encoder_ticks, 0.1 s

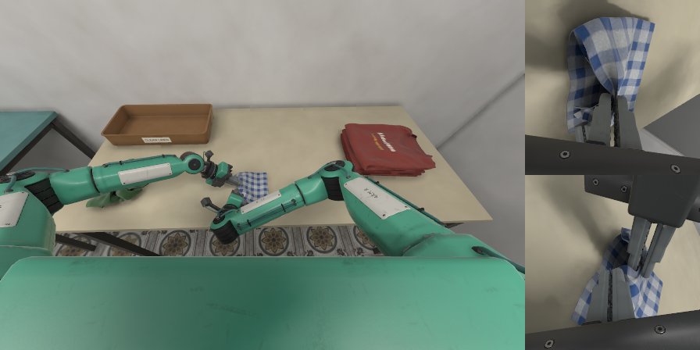R joints 59 -1 -113 99 -1 -101 48, 481 112 847, 87 -2 -50, 44 -42 79, 2. L joints 61 49 -91 104 98 -36 41, 519 102 863, 4 -70 -71, 3 -71 70, 5. Torso joints 705. Base. Head 0 55. Camera 128 2 1485, 57 0 -82, 0 -100 0
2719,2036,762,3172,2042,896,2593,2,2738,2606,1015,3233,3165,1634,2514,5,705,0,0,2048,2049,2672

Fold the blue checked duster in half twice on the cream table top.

2717,2032,762,3175,2041,889,2593,0,2738,2607,1014,3234,3164,1633,2515,0,705,0,0,2048,2049,2672
